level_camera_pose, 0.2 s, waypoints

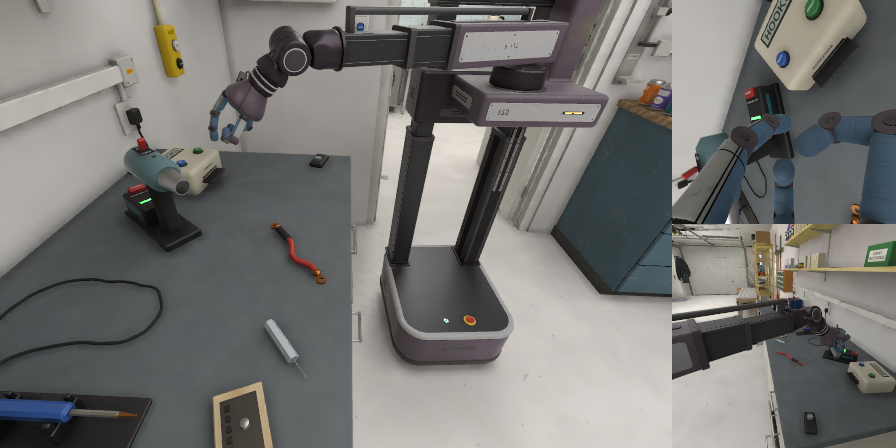R -264 277 704, -71 70 -5, 70 70 -9, 10, tips 0 0 147, 17 10 108, -16 9 108. Camera 434, 1 59 81, 100 -2 0
R434569426429570495570570491010t500500500i500500500m500500500

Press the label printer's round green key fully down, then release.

R422569438428570501569572493010
